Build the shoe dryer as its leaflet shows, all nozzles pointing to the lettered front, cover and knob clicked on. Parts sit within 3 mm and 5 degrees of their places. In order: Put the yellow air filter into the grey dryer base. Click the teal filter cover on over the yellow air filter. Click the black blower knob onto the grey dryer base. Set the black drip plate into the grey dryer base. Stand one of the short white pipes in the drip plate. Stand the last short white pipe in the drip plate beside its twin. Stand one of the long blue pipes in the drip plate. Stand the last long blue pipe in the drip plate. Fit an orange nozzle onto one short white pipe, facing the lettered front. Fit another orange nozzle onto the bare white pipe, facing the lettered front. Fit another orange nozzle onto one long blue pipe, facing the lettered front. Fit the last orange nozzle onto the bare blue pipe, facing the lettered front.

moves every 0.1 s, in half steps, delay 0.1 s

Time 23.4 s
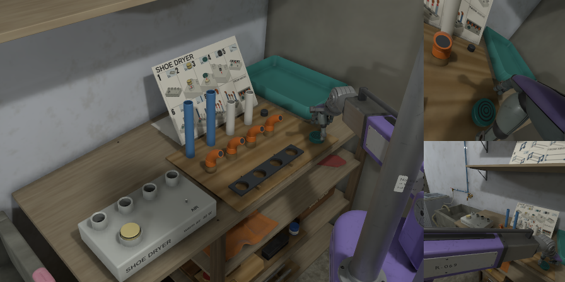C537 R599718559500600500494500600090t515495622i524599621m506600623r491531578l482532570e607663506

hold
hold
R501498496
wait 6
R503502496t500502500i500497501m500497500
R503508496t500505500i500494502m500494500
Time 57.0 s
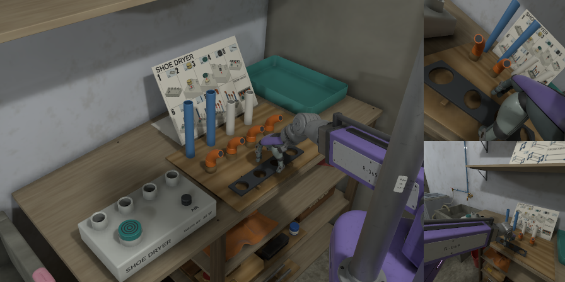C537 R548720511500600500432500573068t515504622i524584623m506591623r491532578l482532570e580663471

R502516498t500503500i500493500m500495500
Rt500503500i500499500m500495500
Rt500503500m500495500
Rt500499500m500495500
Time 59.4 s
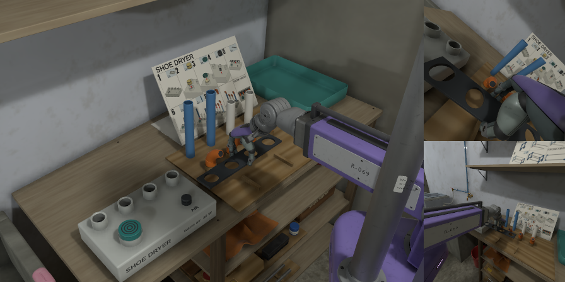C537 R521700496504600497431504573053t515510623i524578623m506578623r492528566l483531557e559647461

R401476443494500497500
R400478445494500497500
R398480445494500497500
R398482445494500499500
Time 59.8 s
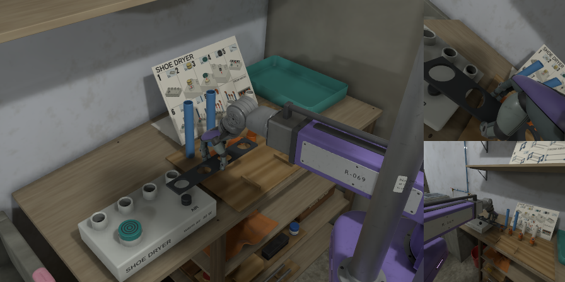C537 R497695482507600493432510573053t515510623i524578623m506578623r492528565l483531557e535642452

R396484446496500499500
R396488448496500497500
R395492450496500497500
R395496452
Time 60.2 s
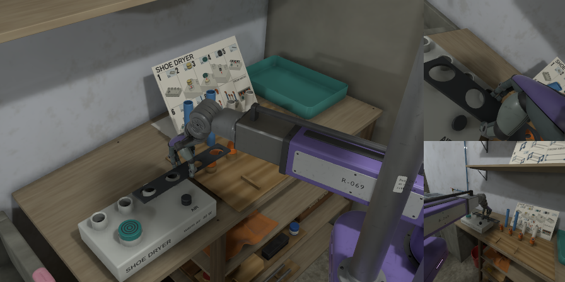C537 R478693473509599491432513572053t515510623i524578623m506578623r492528565l483531557e520640447

R395500454
R401508461
R410516469
R430524481
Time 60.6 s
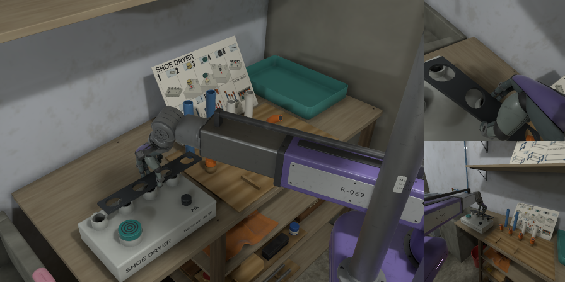C537 R457694464510599490432514572053t515510623i524578623m506578623r492528565l483531557e499640441

R451528491
R474524497
R492518501
R500510500
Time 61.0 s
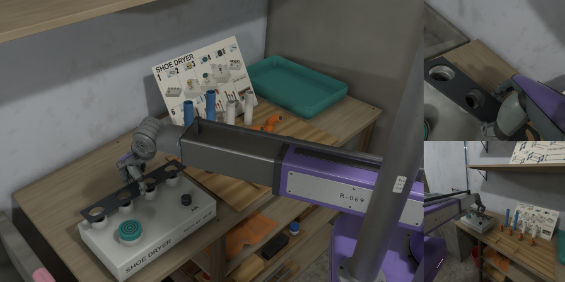C537 R447700462509599490432514572053t515510623i524578623m506578623r492528565l483531557e488644440

hold
R502496500498500500500
hold
hold
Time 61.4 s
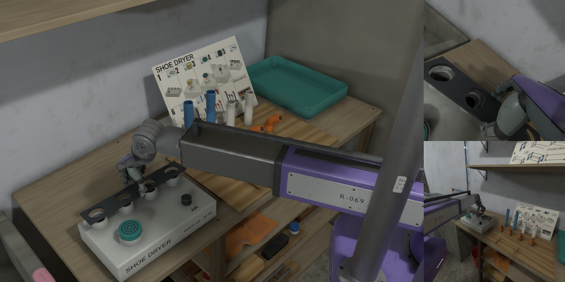C537 R447701462509599489432514572053t515510623i524578623m506578623r492528565l483531557e488646440

Rt499519496r500501497
hold
hold
R502500500
R504502501500498502500
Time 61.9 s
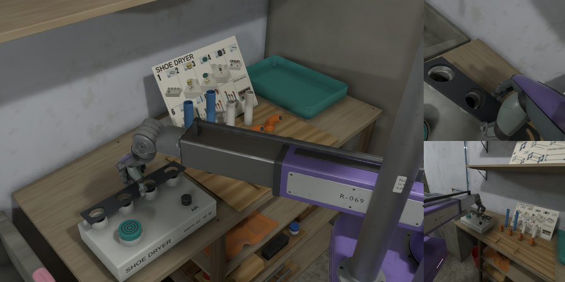C537 R447701462509599489432514572053t515511623i524578623m506578623r492529564l483531557e488646440

R504506501
R504508501
R502508498
R502508498
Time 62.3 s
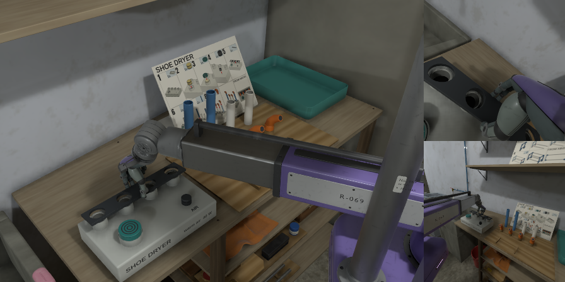C537 R447702462509599489432514572053t515511623i524578623m506578623r492529564l483531557e488647440

R502508498
R504504499502498502500
R505502497504498503500
R507500493507500505500
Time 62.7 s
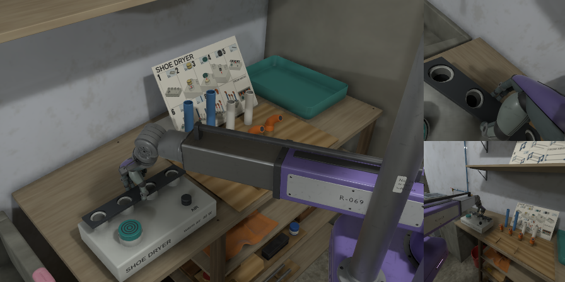C537 R447704462508599490431513571053t515511623i524578623m506578623r492529564l483531557e489649440

R507500493509500508500
R507502495510500510500
R505506497508500510500
R505508497506500509500
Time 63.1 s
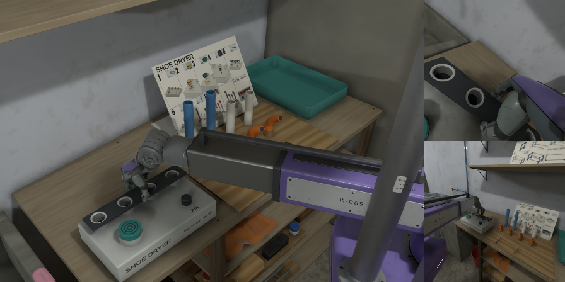C537 R448705461504600495431506572053t515511623i524578623m506578623r492529564l483531557e492651436

R502508498505500505500
R502510500504500503500
R500510500
R502510500
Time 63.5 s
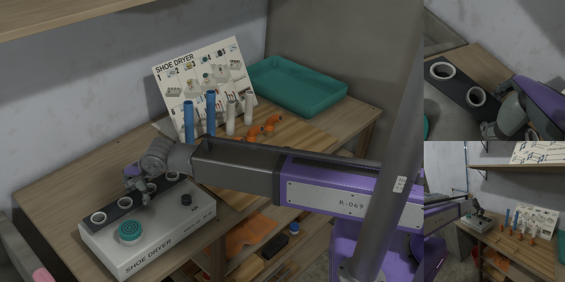C537 R448707461499600499431500572053t515511623i524578623m506578623r492529564l483531557e494654435

R502508500
R502508500
R502510500
hold
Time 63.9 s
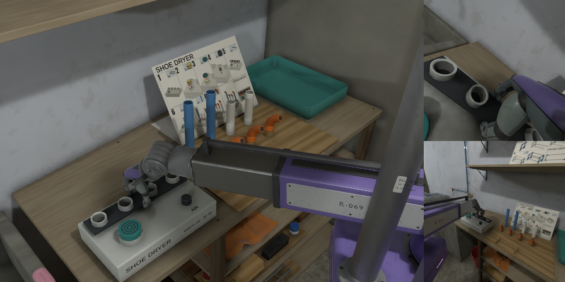C537 R448710461499600500431500572053t515511623i524578623m506578623r492529564l483531557e494656435

R502502500
hold
hold
Rt500513498i500492500m500490498r500500499
R502500500t500504500i500498500m500497500l501500500
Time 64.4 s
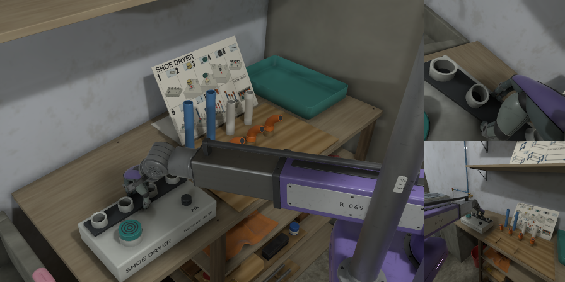C537 R448710461499600499431500572053t515511623i524578623m506578623r492529564l483531557e494657435

Rt500499500i500501500m500501500r499500500l500500499
Rr499500500l500500501
Rt500499500i500501500m500501500r500500499l500500501
Rt500499500m500501500r501500500
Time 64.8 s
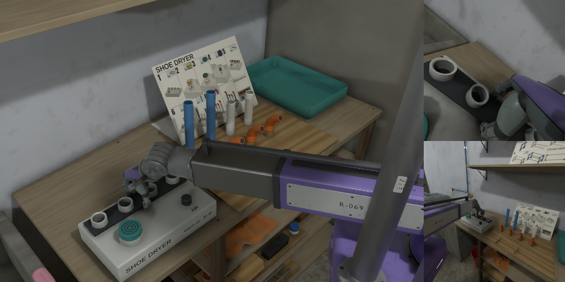C537 R448710461499600499431500572056t515509623i524580623m506580624r492529564l483531556e494657435

Rt500496500i500503500m500503500
R502498500t500493499i500507500m500509499r500500503l500499504
R502488500t500492499i500508500m500511499r499499506l500500505
R504474501t500495499m500506500r499501509l500500505
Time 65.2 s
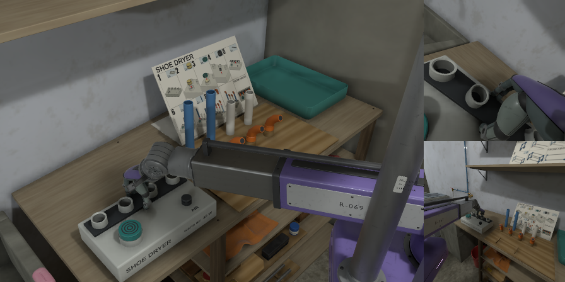C537 R448710461499600499431500572062t515506623i524584623m506584623r493529565l483531557e494657435

R511452504t500501500m500501500l500501509
R522436512t500504500r499503507l500501507
R547436529t500504500l500502507
R571444546l500501502
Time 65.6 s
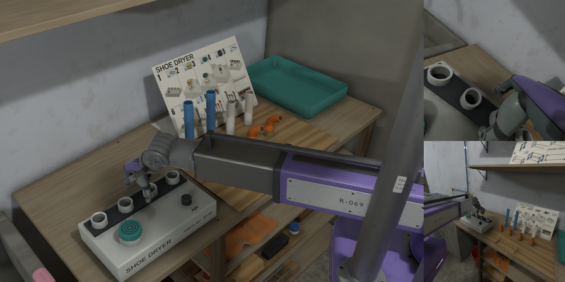C537 R450702462499600500431500572071t515504622i524589623m506590623r492530575l482531566e496650435

R589458557r500500501l500501502
R597470561l500500502
R600480565
R599482567
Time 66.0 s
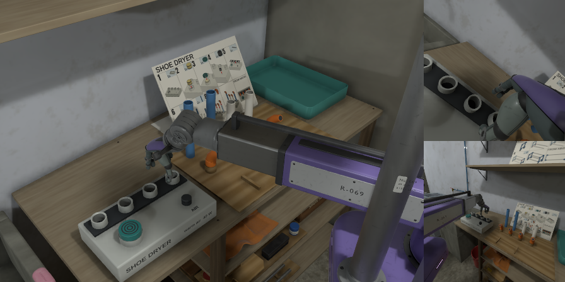C537 R466693473499600499431500572068t515506622i524589623m506589623r491531578l482532569e511642443

R597486571
R594488572
R591490578500502500500
R587490579500504498500
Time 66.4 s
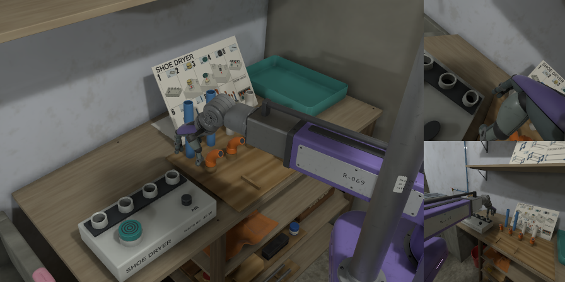C537 R486690487499600499430500572068t515506622i524589623m506589623r491531579l482532570e529640455

R582490582500506498500
R579488588502508498500
R572488593502510500500
R565488598500510500500
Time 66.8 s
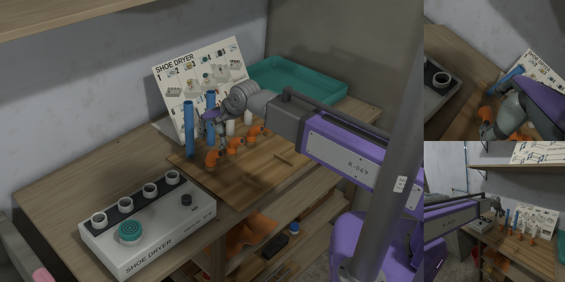C537 R503688505499600499433500574068t515506622i524589623m506589623r491531579l482532570e542638468

R558486602500510498500
R551486607502510498500
R541488609502508498500
R533488610502508500500
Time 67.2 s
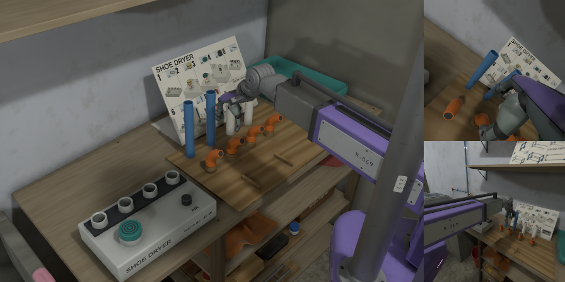C537 R515686526499600499439500579068t515506622i524589623m506589623r491531579l482532570e550636486

R522490614502508500500
R512492612502508498500
R503496606502506498500
R497500595502504500500
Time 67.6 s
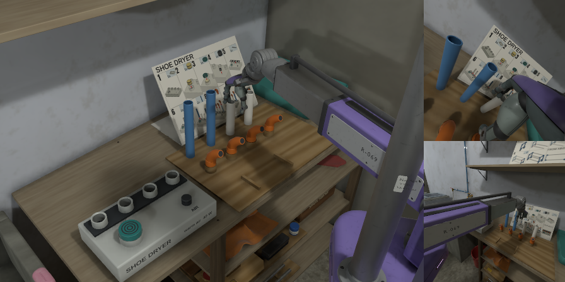C537 R520684552500600500443500582068t515506622i524589623m506589623r491531579l482532570e551635512

R494506576
R492512555
R494516531
R498516512
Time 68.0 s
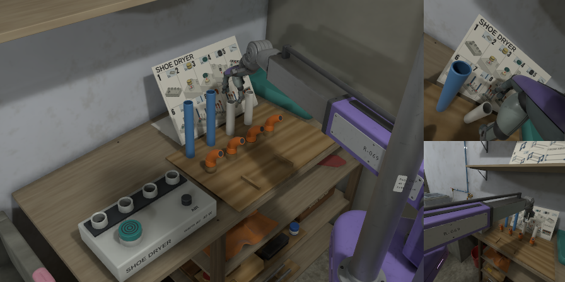C537 R519686566500600500444500583068t515506622i524589623m506589623r491531579l482532570e550636523

R500508500
hold
hold
hold
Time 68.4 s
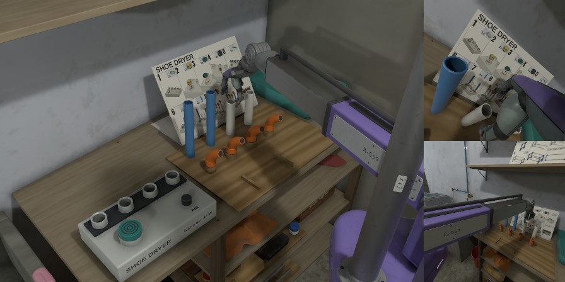C537 R518688568500600500444500583068t515506622i524589623m506589623r491531579l482532570e549638524

hold
hold
R501496496
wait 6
R502506498t500503500i500498500m500497500
R502516498500502500500t500506500i500495500m500493500
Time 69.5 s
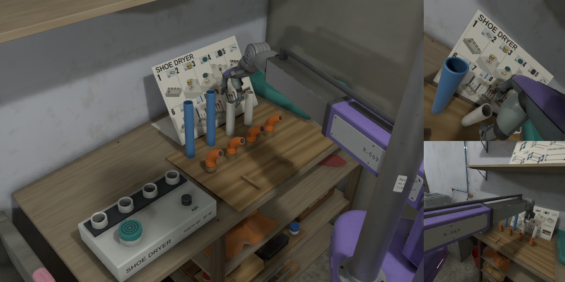C537 R518688568500600500444500583068t515506622i524589623m506589623r491531579l482532570e549638524

R502532498t500509500i500492500m500490500
R500542498t500510500i500490500m500489500
R502538498t500508500i500489500m500489500
R502524498t500506500i500489500m500489500
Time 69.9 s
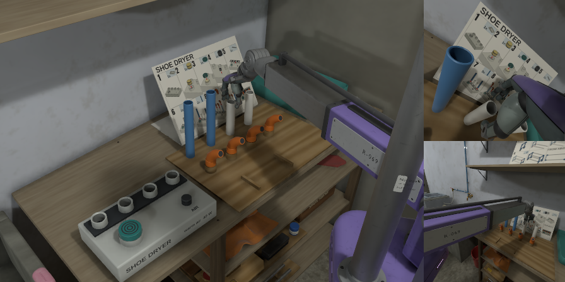C537 R518695568500600500445500584051t515514622i524581623m506580623r491531579l482532570e549644524

R503512496t500505500i500489500m500489500
Rt500505500i500494500m500495500
Rt500506500i500494500m500496500
Rt500507500i500497500
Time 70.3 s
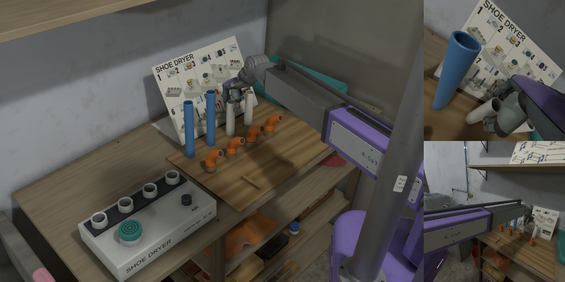C537 R518698568500600500445500584031t515521622i524568623m506567623r491531579l482532570e549647524

Rt500504500
Rt500504499i499497499m500497499
Rt501511496i499492498m500492497r500499496l501500498
Rt502520493i498488497m500488495l501499496
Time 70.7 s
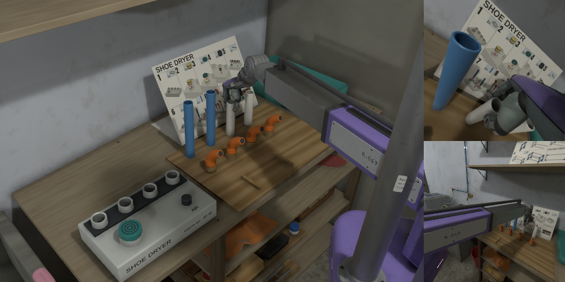C537 R518698568500600500445500584027t515525622i524566623m506566623r491531579l482532570e549647524

R502494498t502522492i498488497r500499496l502499496
R502486498t502522493i498488498m500489496r500499496l502499496
R500474498r500499496l501500496
R500454498i499487497m499489496r500499496l501499496
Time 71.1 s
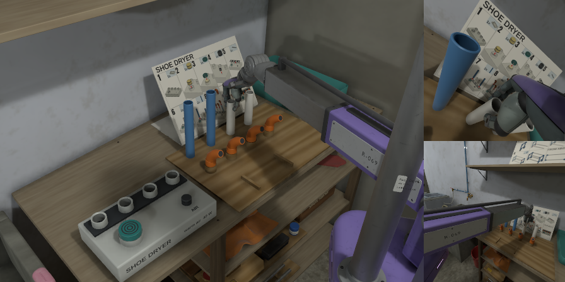C537 R518697568500600500445500584024t515526622i523565623m506565623r491530575l483531565e549646524

R503438496r500499496l501499496
R507424483498498500500t502523492i498488497r500499496l501500496
R508420467498496500500
R505422440500494500500t503523492r500499496
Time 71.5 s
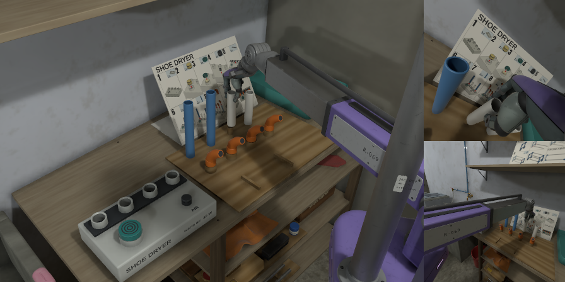C537 R519686567500600500445500583023t515525622i524564623m506564623r492529570l484530560e549636523

R499434416500490500500r500500496l500500499
R490446399500486500500
R479456394500486500500r500500496l500501499
R469468395500484500500
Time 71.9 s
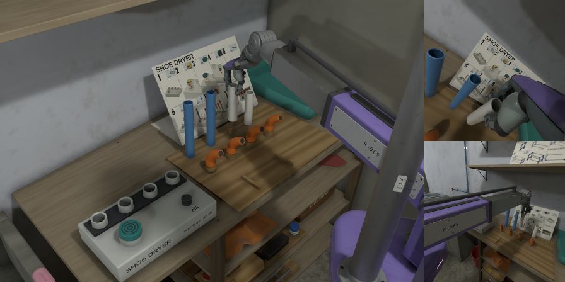C537 R518673552500600500439500579024t515525622i524564623m506564623r492529567l484530558e551625510

R459474395500482500500
R454482398498482500500
R447484401498482500500
R441486404500482502500
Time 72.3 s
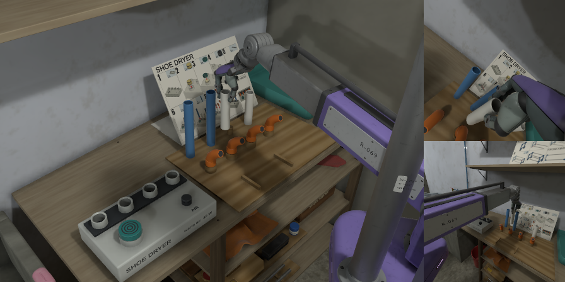C537 R510668531500600500431500572024t515525622i524564623m506564623r492528565l484531556e547621492

R436490405500482502500
R436492409498480500500
R432494408498480500500
R429496412498482502500
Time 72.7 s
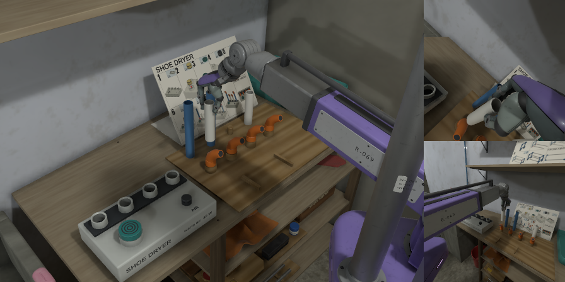C537 R497666511500600501422500562024t515525622i524564623m506564623r492528565l484531556e538619478

R427496413500484502500
R424496415500484502500
R424498417500486502500
R424500419498488500500
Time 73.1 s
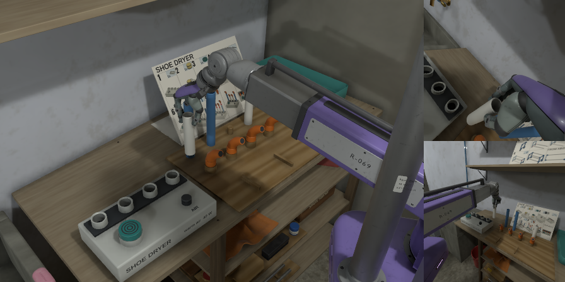C537 R482665493500600501415500552024t515525622i524564623m506564623r492528565l484531556e527619465

R423502421498488500500
R421502420
R421504422500496502500
R421506422
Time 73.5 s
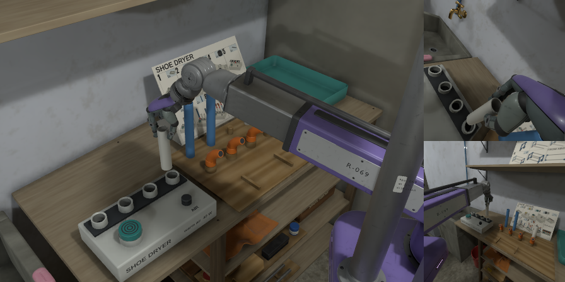C537 R465666477500600500411500546024t515525622i524564623m506564623r492528565l484531556e513619454

R422506427
R427508432
R436512439
R450518450
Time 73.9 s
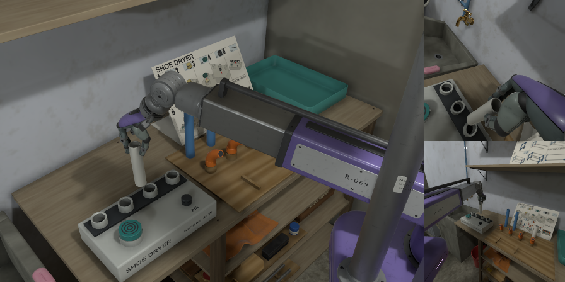C537 R449668462500600500411500545024t515525622i524564623m506564623r492528565l484531556e498621441

R466520465
R483520483
R495516493
R502508498
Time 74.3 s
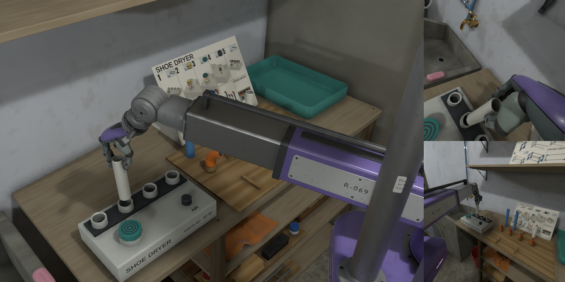C537 R440672454500600500411500545024t515525622i524564623m506564623r492528565l484531556e491624435

hold
hold
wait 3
R502498502
R503498505
